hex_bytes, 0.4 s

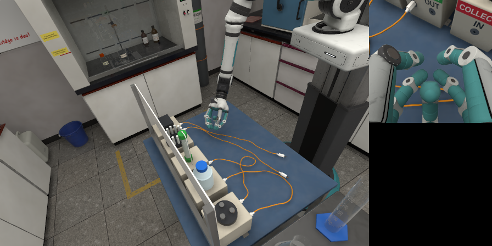R 32 676 707, -35 65 -67, -21 64 74, 25, tips 0 -28 146, 27 -9 147, 7 10 147, 12 -17 93, -12 -3 147. Base. Camera 775, -12 66 75, 98 18 0

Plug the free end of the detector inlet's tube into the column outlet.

50D5628F29A35B25C3D77800800800800800800800800800800800800800800800800800800
